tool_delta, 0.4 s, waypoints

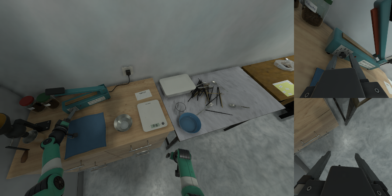R 185 859 50, 0 100 0, 94 0 -33, 80. L -512 670 322, -9 36 93, 63 -70 33, 40. Base. Camera 1562, 0 84 55, 100 0 0

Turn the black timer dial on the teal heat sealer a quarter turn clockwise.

R500500500 L499500501500500499460
